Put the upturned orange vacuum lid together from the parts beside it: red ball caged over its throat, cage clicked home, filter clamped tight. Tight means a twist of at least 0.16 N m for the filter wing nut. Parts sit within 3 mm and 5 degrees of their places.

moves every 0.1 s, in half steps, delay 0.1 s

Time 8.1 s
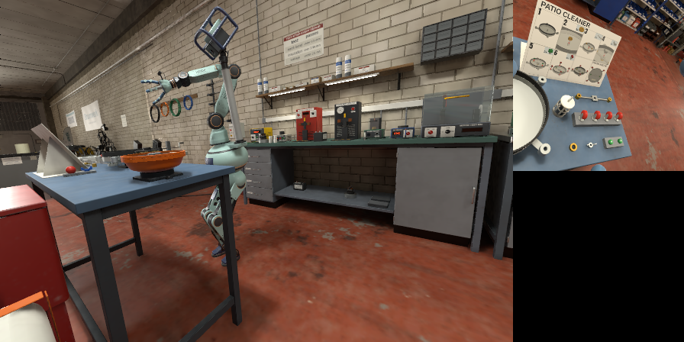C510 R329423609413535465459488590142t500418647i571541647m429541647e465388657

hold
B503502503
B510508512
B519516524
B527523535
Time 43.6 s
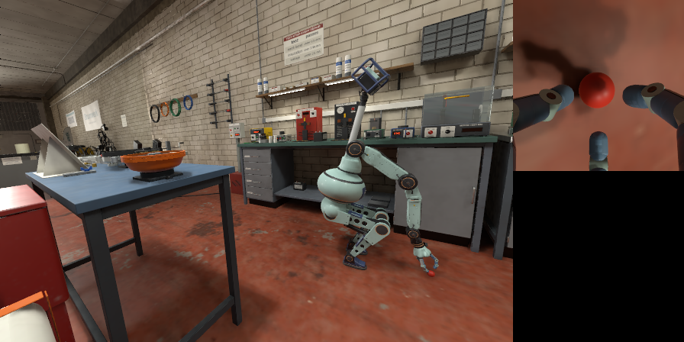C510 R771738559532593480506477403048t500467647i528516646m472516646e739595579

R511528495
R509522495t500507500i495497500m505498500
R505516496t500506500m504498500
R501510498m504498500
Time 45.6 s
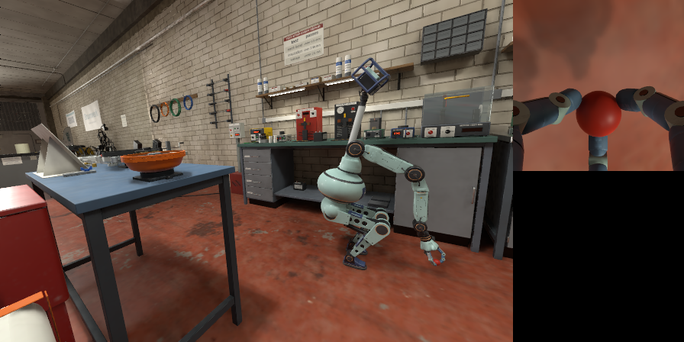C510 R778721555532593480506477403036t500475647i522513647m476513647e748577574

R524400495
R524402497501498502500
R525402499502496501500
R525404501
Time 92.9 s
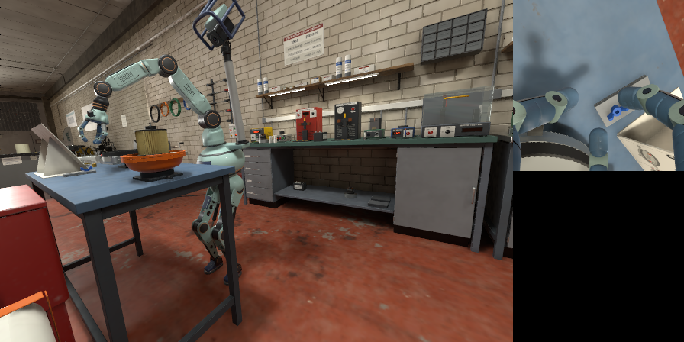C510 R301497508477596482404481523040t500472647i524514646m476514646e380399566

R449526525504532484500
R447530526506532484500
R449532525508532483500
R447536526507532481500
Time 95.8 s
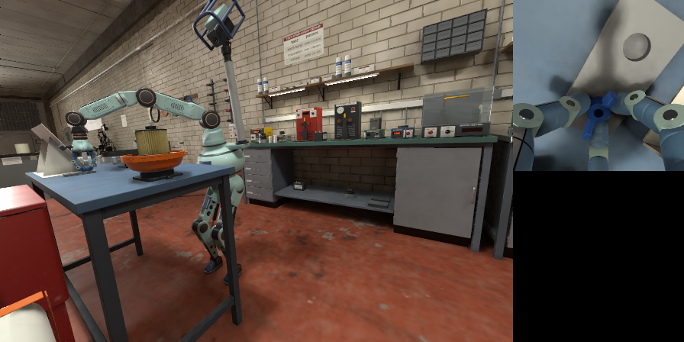C510 R275531521500600500430500571019t500482647i514509647m485509647e347441559

R500496500i494496499
R502484499t500504499i496497498m504497498
R509466495500496500500t500507497i494497496m510494495
R520452490500492500500m509494495
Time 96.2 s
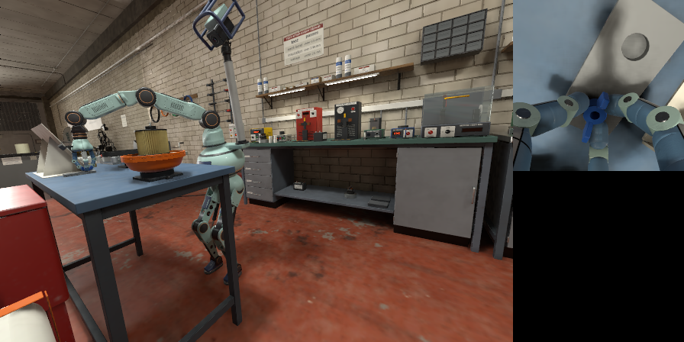C510 R275529521500600500430500571017t500482647i511507648m484509647e348440559

R541442478500484500500t500505498i496498498m507496497
R562440468500478500500t500503499i497499499m505496498
R576440460500472500500i497500499m505497498
R579446457502468499500t500501499
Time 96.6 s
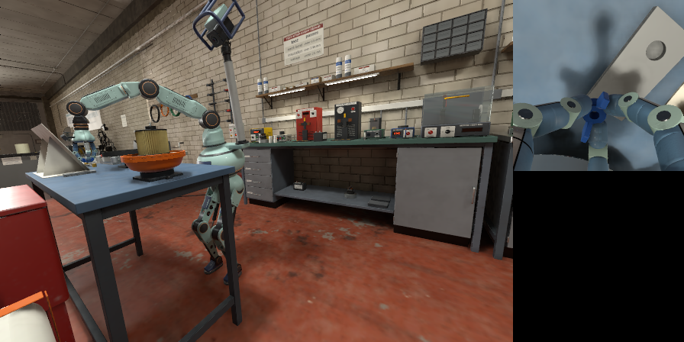C510 R284517516499600500422500563014t500485646i512506647m485508647e355428559

R583450456501464498500m504498498
R581456456499462498500i497501498
R577458457499462498500t500501500i497501499
R572464461502464499500
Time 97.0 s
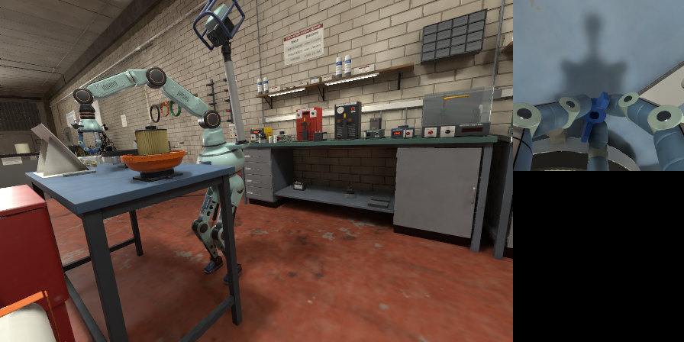C510 R302506507499600500408500540015t500484646i511506647m485508647e367415557

R572466461500464500500
R571466463499462498500i498500499
R569468464501462498500
R569470464500464500500
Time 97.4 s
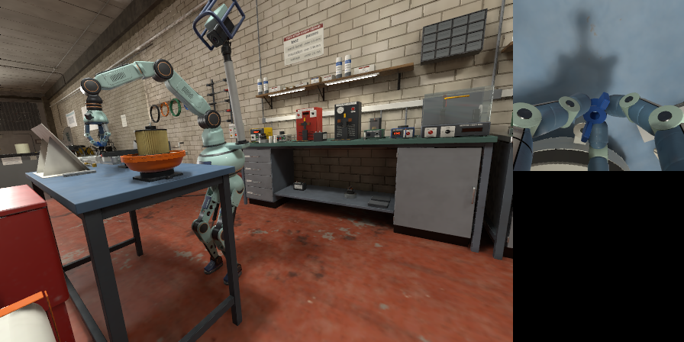C510 R318499499499600500401499513016t500483647i511507647m485509647e377407556

R568470462500464500500
R569472464499462498500
R569472464499462498500
R567474464502464499500
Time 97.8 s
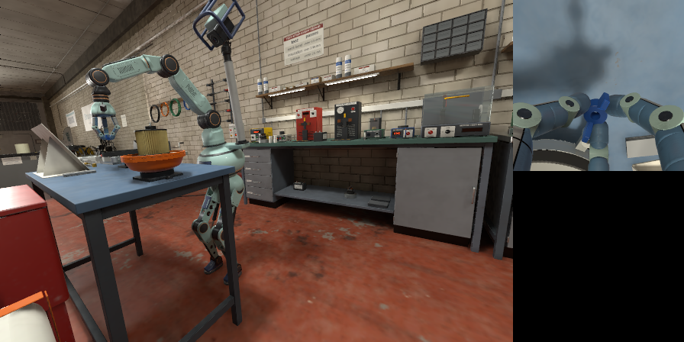C510 R333492491499600499401499484016t500483647i512507646m485509647e385402555

R569474464502464499500
R570474461499464498500
R572472461499464498500
R570474461500464500500
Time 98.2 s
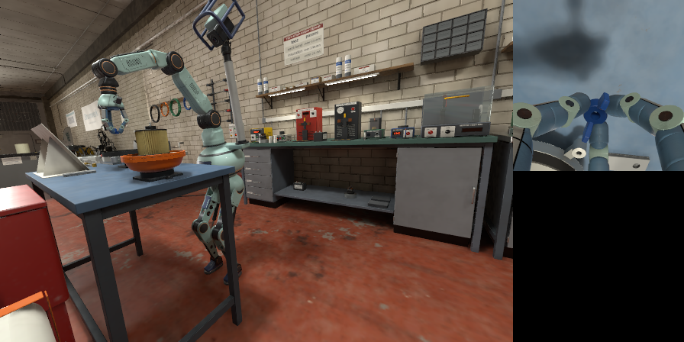C510 R348486483500600500410500457016t500483647i512507646m485509647e392400554

R574474460500462500500
R578474459499464498500
R582474458499464498500
R585474455499464498500
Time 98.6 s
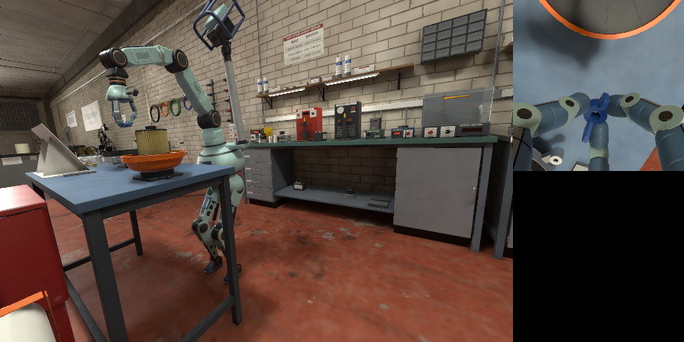C510 R365480475500600500425500434016t500483647i512507646m485509647e399398552

R590474451500464500500
R591478453500468500500
R587482454499472498500
R577488457499476498500
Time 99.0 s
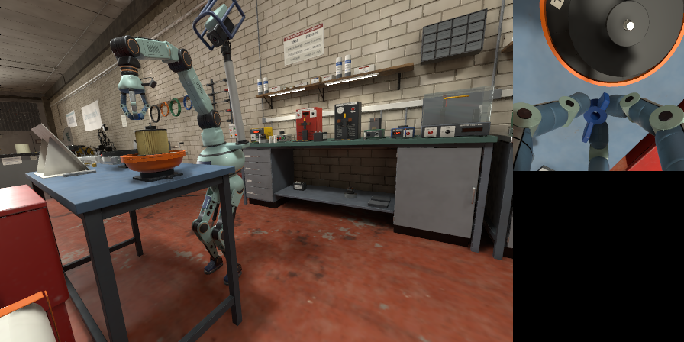C510 R387474464500600500448500415016t500483647i512507646m485509647e407400547

R558500469500484500500
R538508481500490500500
R518506491
hold
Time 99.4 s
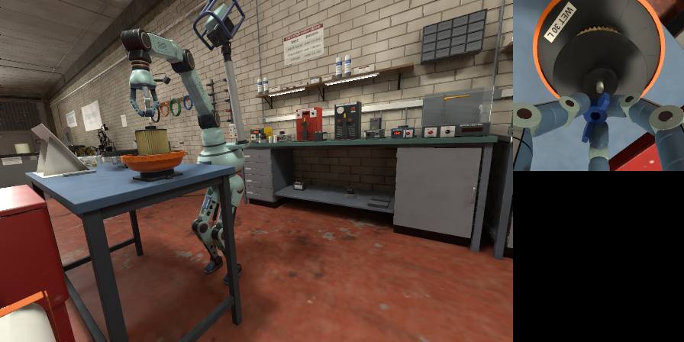C510 R398474458499600500457500410016t500483647i512507646m485509647e410402544

R500502500499500498500
hold
R500502500
R500512500
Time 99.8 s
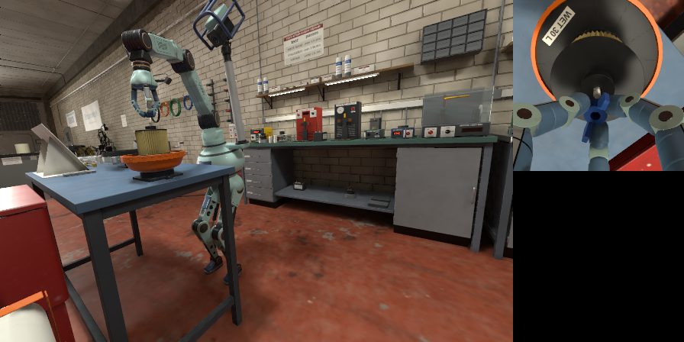C510 R398475458500600500458500409016t500483647i512507646m485509647e410402543

R501524498
R501528498
R502524499
R500518500
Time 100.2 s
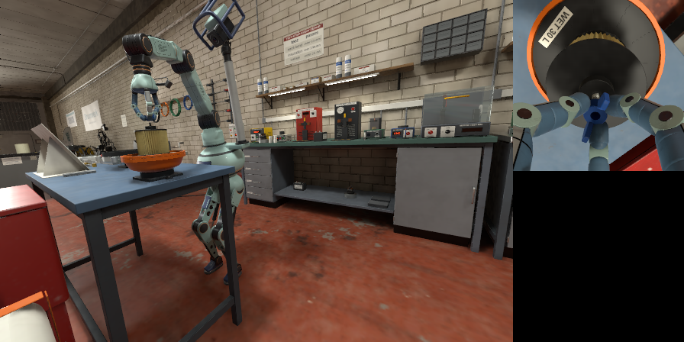C510 R399479458500600500458500409016t500483647i512507646m485509647e410403542

R500516500
R500510500
hold
hold
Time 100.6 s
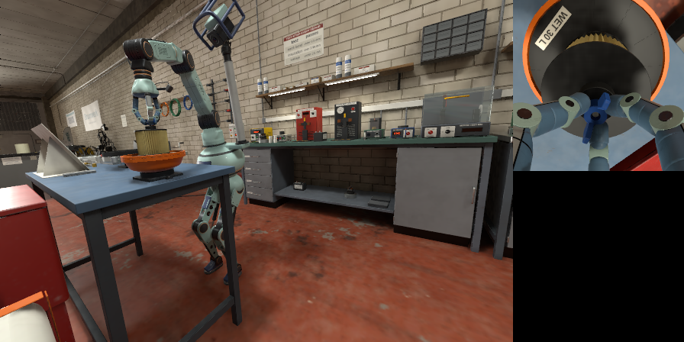C510 R399482458500600500458500409016t500483647i512507646m485509647e410403542

R500502500t500501499i499500500m502498499
Rt500499500i500499500m501500500
Rt500498500i502501500m498501500
Rt500496500i504502500m496502500
Rt500490500i511507500m490505500
Rt500479500i521512500m480511499
Rt500482500m485508500
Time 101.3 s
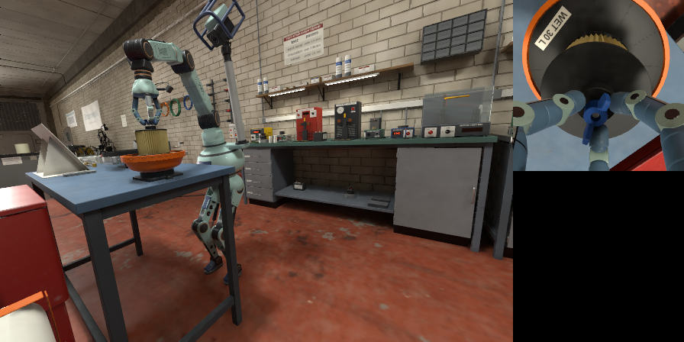C510 R399482458500600500458500409030t500476647i518511647m479513647e410403542

Rt500489500
hold
hold
hold
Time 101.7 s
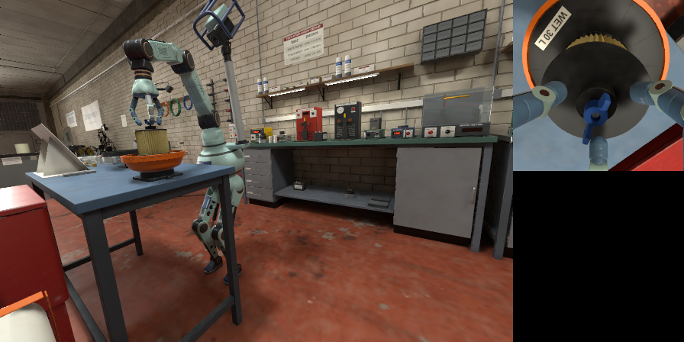C510 R399482458500600500458500409062t500461647i534520647m466519647e410403542

hold
R502492485500496500500
R506486469500490500500
R510492468500488500500
R512498470500488500500
